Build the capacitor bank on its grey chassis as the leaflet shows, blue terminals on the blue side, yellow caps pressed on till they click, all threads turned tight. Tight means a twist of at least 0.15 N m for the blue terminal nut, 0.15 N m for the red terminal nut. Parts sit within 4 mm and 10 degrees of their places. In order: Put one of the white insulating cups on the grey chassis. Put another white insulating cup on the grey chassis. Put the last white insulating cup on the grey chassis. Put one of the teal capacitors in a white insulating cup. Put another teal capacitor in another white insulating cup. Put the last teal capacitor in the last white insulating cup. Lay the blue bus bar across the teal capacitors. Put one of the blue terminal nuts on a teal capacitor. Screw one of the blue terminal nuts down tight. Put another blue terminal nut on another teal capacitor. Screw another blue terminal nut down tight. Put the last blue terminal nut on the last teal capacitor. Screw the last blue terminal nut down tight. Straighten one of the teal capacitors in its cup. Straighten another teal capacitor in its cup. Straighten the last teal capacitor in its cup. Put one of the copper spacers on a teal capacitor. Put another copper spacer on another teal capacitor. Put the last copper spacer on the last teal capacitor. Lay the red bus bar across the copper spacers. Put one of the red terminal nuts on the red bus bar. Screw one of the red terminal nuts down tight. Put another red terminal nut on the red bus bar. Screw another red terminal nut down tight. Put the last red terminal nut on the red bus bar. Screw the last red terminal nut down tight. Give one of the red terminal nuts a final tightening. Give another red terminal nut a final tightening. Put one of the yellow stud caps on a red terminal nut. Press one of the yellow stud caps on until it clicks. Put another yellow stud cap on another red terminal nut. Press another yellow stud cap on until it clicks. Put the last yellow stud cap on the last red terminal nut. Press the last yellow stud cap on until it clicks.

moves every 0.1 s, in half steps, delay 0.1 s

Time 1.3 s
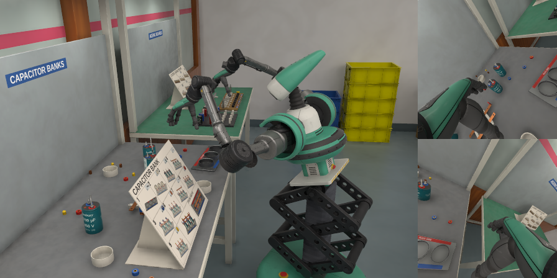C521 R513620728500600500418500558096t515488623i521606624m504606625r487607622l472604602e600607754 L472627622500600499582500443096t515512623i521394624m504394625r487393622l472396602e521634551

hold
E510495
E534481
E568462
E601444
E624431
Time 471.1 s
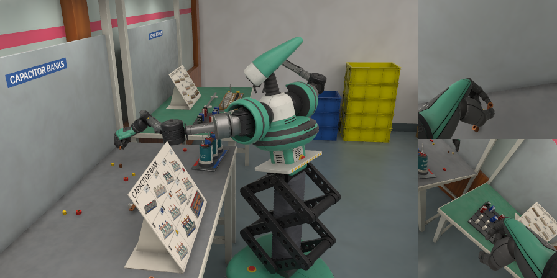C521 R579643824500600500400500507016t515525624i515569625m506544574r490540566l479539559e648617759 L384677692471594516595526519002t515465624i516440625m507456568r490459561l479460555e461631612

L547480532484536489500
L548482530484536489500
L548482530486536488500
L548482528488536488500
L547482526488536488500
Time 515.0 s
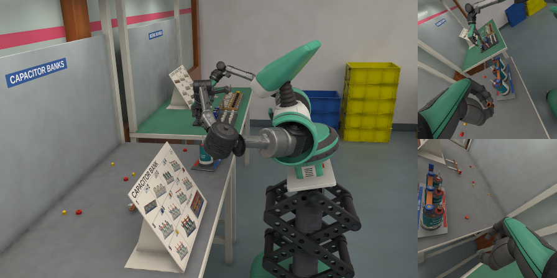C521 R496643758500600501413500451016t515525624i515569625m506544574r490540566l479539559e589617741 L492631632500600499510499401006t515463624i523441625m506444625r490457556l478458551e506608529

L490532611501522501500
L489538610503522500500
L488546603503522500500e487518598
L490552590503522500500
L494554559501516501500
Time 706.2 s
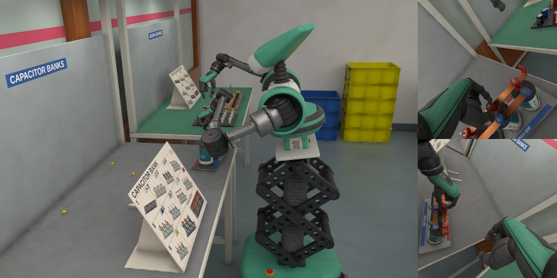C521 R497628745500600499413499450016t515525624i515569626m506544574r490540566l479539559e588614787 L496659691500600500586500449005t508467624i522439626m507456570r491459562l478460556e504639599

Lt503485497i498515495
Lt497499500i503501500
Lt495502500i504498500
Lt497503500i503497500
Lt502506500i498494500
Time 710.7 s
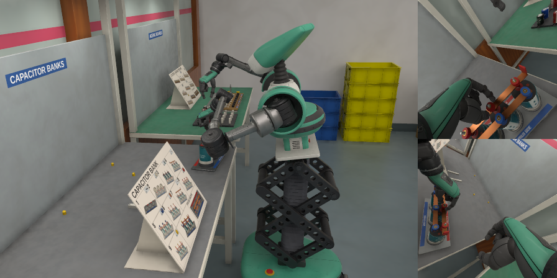C521 R497628745500600499413499450016t515525624i515569626m506544574r490540566l479539559e588614787 L496659691500600500586500449004t500467624i530440626m507456570r491459562l478460556e504639599

Lt515506500i486494500
Lt512503500i490498500
Lt506496499i495505499
L500500500t502488497i500512497
Lt501485496i502515496
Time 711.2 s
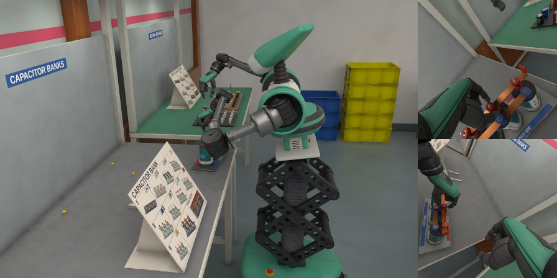C521 R497628745500600499413499450016t515525624i515569626m506544574r490540566l479539559e588614787 L496659691500600500586500449012t516472624i515435626m507456570r491459562l478460556e504639599

Lt497487497i502514497
hold
Lt497487497i503514496
Lt497486496i504514495
Lt497485496i505515495
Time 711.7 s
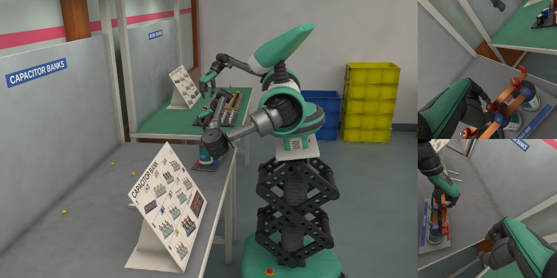C521 R497628745499600499413499450016t515525624i515569626m506544574r490540566l479539559e588614787 L496659691500600500586500449007t514469624i516438626m507456570r491459562l478460556e504639599

Lt498484496i504515495
Lt499484497i502515496
Lt501484497i501515495
Lt503484497i500515495
Lt497498500i504501500
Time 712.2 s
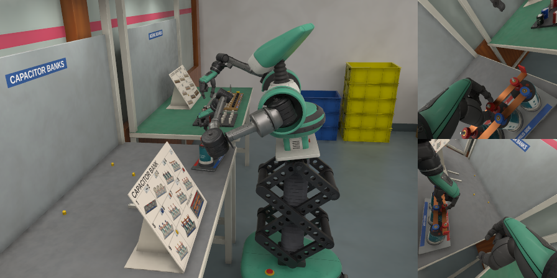C521 R497628745499600499413499450016t515525624i515569626m506544574r490540566l479539559e588614787 L496659691500600500586500449002t505466624i524441626m507456570r491459562l478460556e504639599

Lt496502500i504498500
Lt496503500i503496500
Lt500505500i499495500
Lt508507500i493493500
Lt514507500i487493500
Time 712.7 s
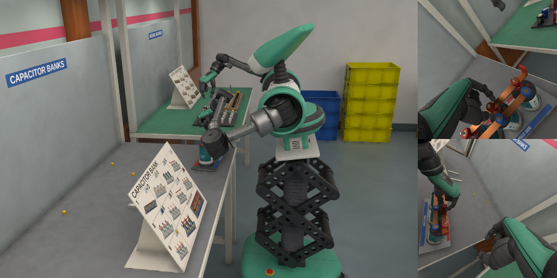C521 R497628745500600499413499450016t515525624i515569626m506544574r490540566l479539559e588614787 L496659691500600500586500449006t501468624i528438626m507456570r491459562l478460556e504639599

Lt514505500i488495500
Lt508499500i493502500
Lt503491498i498510498
Lt501485497i501515497
Lt497487497i502514497
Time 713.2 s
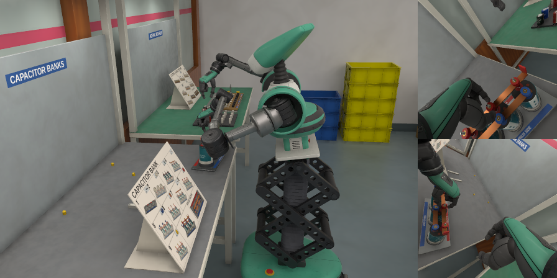C521 R497628745500600499413499450016t515525624i515569626m506544574r490540566l479539559e588614787 L496659691500600500586500449010t516470624i515436625m507456570r491459562l478460556e504639599

hold
Lt498487497i503514496
Lt498487496i504514495
Lt497486496i504514495
Lt498485496i504515495
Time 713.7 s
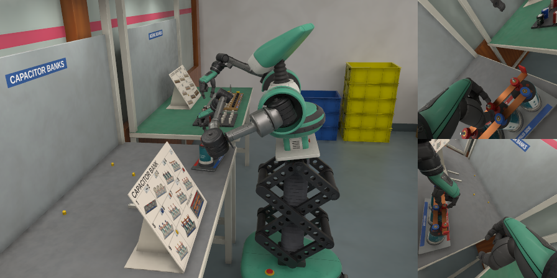C521 R497628745499600499413499450016t515525624i515569626m506544574r490540566l479539559e588614787 L496659691500600500586500449007t513469624i517438626m507456570r491459562l478460556e504639599

Lt498484497i503515496
Lt500483497i502515496
Li500515496
Lt497498500i503502500
Lt496501500i503499500
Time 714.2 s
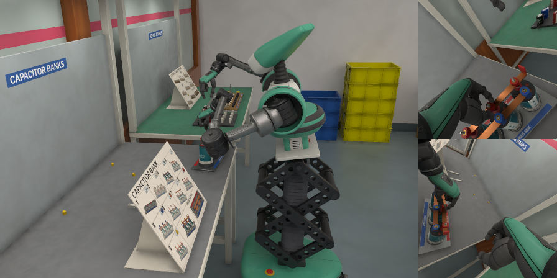C521 R497628745499600499413499450016t515525624i515569626m506544574r490540566l479539559e588614787 L496659691500600500586500449000t504464624i527443626m507456570r491459562l478460556e504639599

Lt495502500i504497500
Lt498503500i501496500
Lt505506500i496493500
Lt512507500i489493500
Lt515506500i486494500
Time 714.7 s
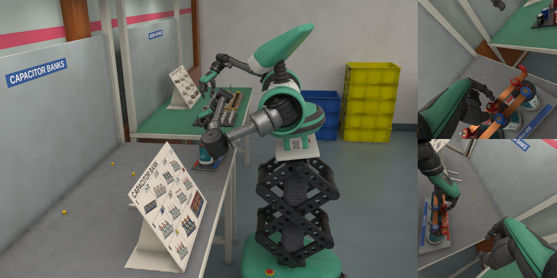C521 R497628745500600499413499450016t515525624i515569626m506544574r490540566l479539559e588614787 L496659691500600500586500449006t502468624i528438626m507456570r491459562l478460556e504639599

Lt511501500i491499500
Lt505494499i496506499
Lt502487497i501514497
Lt501485496i502515496
Lt497487497i502514496
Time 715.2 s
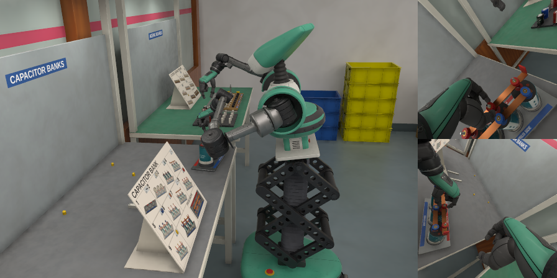C521 R497628745500600499413499450016t515525624i515569626m506544574r490540566l479539559e588614787 L496659691500600500586500449008t517470624i515437626m507456570r491459562l478460556e504639599

hold
Lt497487497i503514496
Lt497486496i504514495
Lt497485496i505515495
Lt497484497i504515496
Lt499484497i503515496
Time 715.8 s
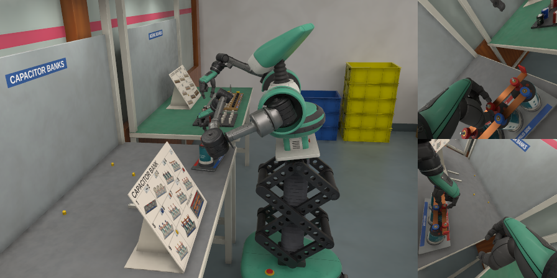C521 R497628745500600499413499450016t515525624i515569626m506544574r490540566l479539559e588614787 L496659691500600500586500449006t510468624i521439626m507456570r491459562l478460556e504639599

Lt501484497i500515496
hold
Lt496499500i503500500
Lt495502500i505498500
Lt496502500i504497500
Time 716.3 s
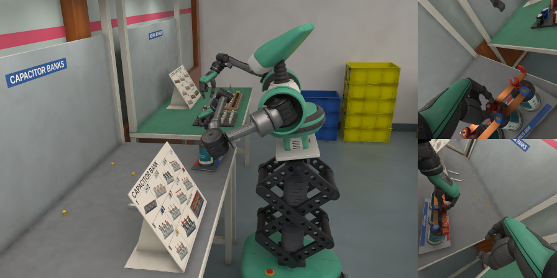C521 R497628745499600499413499450016t515525624i515569626m506544574r490540566l479539559e588614787 L496659691500600500586500449001t504465624i526443626m507456570r491459562l478460556e504639599

Lt502505500i499494500
Lt509507500i491493500
Lt514507500i486494500
Lt513503500i489497500
Lt507497499i494503499
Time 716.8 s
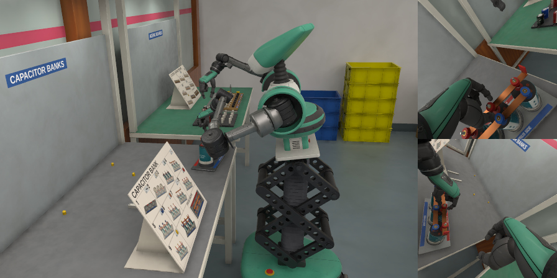C521 R497628745500600499413499450016t515525624i515569626m506544574r490540566l479539559e588614787 L496659691500600500586500449012t509472624i521434626m507456570r491459562l478460556e504639599

Lt503490498i500511498
Lt501485497i502515497
Lt497487497i502514497
Li502514496
Lt497487496
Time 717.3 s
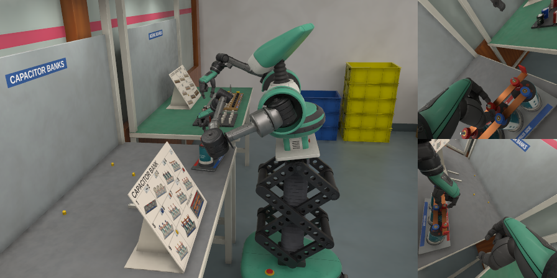C521 R497628745500600499413499450016t515525624i515569626m506544574r490540566l479539559e588614787 L496659691500600500586500449007t516469624i516437626m507456570r491459562l478460556e504639599

Lt497487496i503514495
Lt497486496i505515495
Lt497485496
Lt497484497i503515496
Lt498483497i501516495
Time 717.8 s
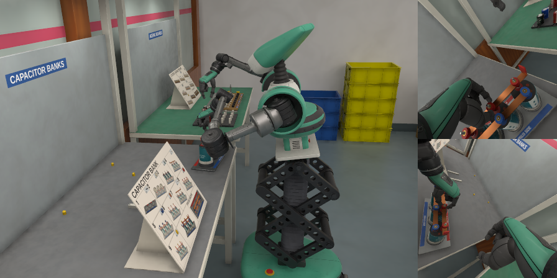C521 R497628745500600499413499450016t515525624i515569626m506544574r490540566l479539559e588614787 L496659691500600500586500450006t511468624i522439626m507456570r491459562l478460556e504639599

hold
Lt503488498i500512497
L499502498t499494499i501505498
Lt494499499i504499500
Lt492501499i504497500
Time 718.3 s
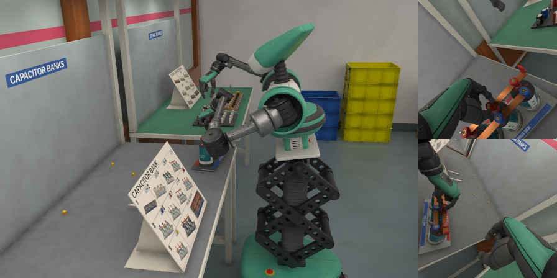C521 R497628745499600499413499450016t515525624i515569626m506544574r490540566l479539559e588614787 L496659691500600500586500449002t506466625i527443625m507456570r491459562l478460556e504639599

Lt497504499i500494500
Lt506507500i494492500
Lt512507500i488493500
Lt512505500i488496500
Lt499499500i501501500m500500501
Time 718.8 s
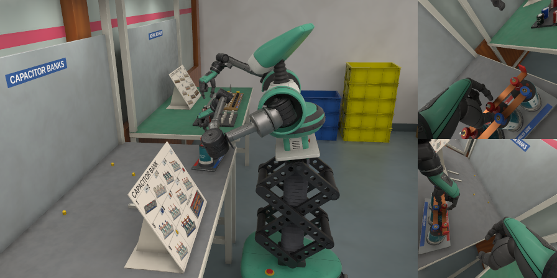C521 R497628745500600499413499450016t515525624i515569626m506544574r490540566l479539559e588614787 L496659691500600500586500449013t510472624i520434626m507456570r491459562l478460556e504639598

Lt502501500i497499500m499501504r500500502l500500502
Lt503501500r500501503l501501503
Lt505502500i496498500r500501503
L500498500t502502500i498498500
Lr499500502l500500501
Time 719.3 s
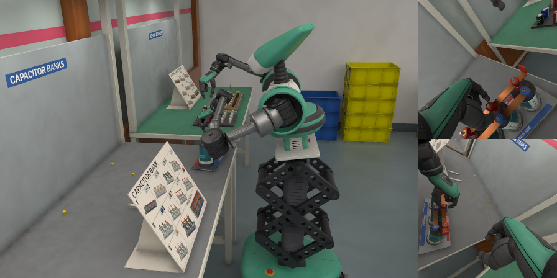C521 R497628745500600499413499450016t515525624i515569626m506544574r490540566l479539559e588614787 L496659691500600500586500449014t514474624i516432626m506457574r491460565l479461559e504639598

hold
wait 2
L500484500
L500472500
L500466500
L502474499
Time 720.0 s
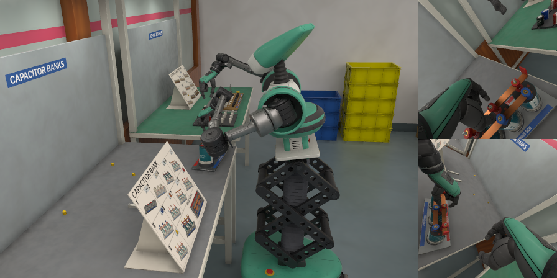C521 R497628745500600499413499450016t515525624i515569626m506544574r490540566l479539559e588614787 L496655691500600500586500449016t514475624i515431626m506457574r490460566l479461560e503637600

L502484499
hold
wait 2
Lt500501500i500498500m500500501
Lt500509502i501489502m500499512
Lt500522502i503477502m499487534
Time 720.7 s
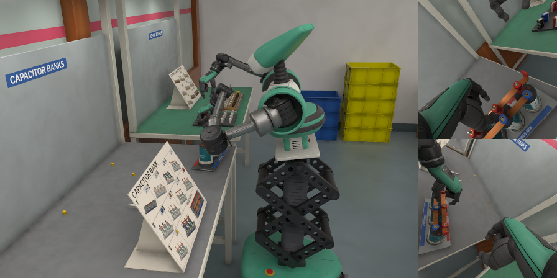C521 R497628745500600499413499450016t515525624i515569626m506544574r490540566l479539559e588614787 L496653691500600500586500449017t514475624i515431626m506457574r490460566l479461560e503636600

Lt501531499i506471499m498458546
Lt501527497i506476496m500447536
Li506487497m502454514
Lm502474501
Lm501489499
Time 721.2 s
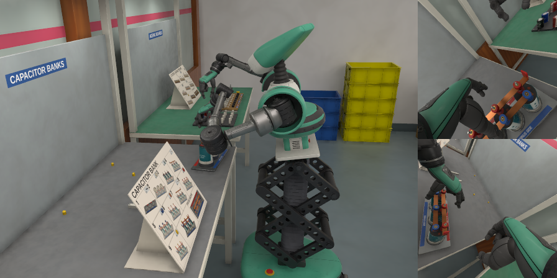C521 R497628745500600499413499450016t515525624i515569626m506544574r490540566l479539559e588614787 L496653691500600500586500449095t515510624i522396625m505405626r490460566l479461560e503636600

hold
hold
L500498500t500497501i500503501
L503496497t500489501i500508501m500506500
L503494495t500484501i500513501m500512500
L502494496i500512500m500512500
